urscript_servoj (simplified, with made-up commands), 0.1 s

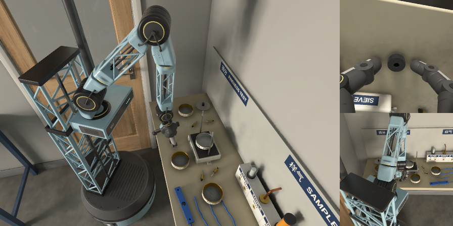R joints -13 40 0 143 -21 -12 -91, 454 112 25, 11 11 -99, -57 82 2, 48, tips 0 -37 175, 30 116 165, 0 34 178, -30 115 165. Torso joints 568. Base. Camera 689 -664 1093, -21 67 -71, 96 28 -2
servoj([-0.2189, 0.7037, 0.0045, 2.4981, -0.3687, -0.2091, -1.5838])
rq_move(174)
set_thumb([0.000, -0.037, 0.175])
set_index([0.030, 0.116, 0.165])
set_middle([0.000, 0.034, 0.178])
set_ring([-0.030, 0.115, 0.165])
set_torso([0.568])
set_base([0.000, 0.000, 0.0000])

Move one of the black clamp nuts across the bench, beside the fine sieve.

servoj([-0.2142, 0.7065, 0.0072, 2.4967, -0.3714, -0.2098, -1.5839])
rq_move(158)
set_thumb([0.000, -0.047, 0.175])
set_index([0.030, 0.123, 0.158])
set_middle([0.000, 0.035, 0.178])
set_ring([-0.030, 0.124, 0.157])
set_base([0.000, 0.000, 0.0001])
